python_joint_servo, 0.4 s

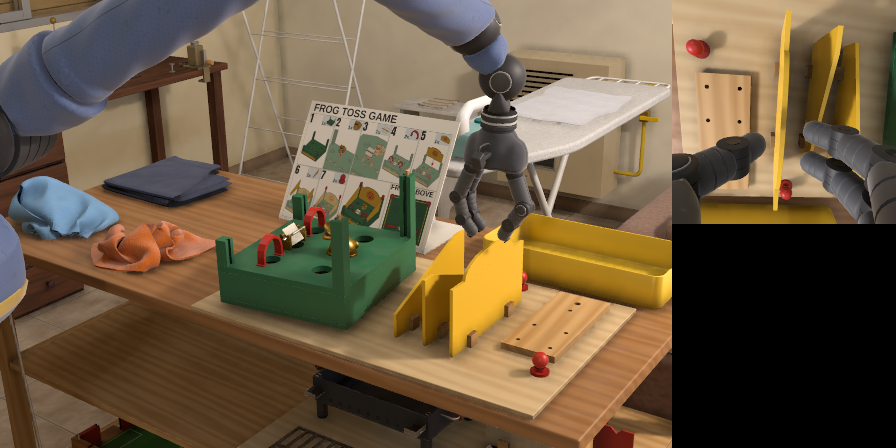R joints -1 123 -35 92 -52 35 22, 461 -913 208, 2 6 -100, 33 94 6, 32, tips 0 -28 176, 15 26 178, -15 26 178. Torso joints 659. Base. Camera -1088 -1122 807, 89 28 -35, 29 -96 -4
arm.servo_j([-0.010, 2.148, -0.612, 1.599, -0.907, 0.612, 0.385])
arm.gripper.move(0.032)
arm.move_thumb(0.000, -0.028, 0.176)
arm.move_index(0.015, 0.026, 0.178)
arm.move_middle(-0.015, 0.026, 0.178)
torso.move(0.659)
base.move(0.000, 0.000, 0.000)

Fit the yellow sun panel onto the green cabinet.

arm.servo_j([-0.021, 2.128, -0.608, 1.591, -0.904, 0.606, 0.392])
arm.gripper.move(0.021)
arm.move_thumb(0.000, -0.023, 0.176)
arm.move_index(0.015, 0.021, 0.178)
arm.move_middle(-0.015, 0.020, 0.178)
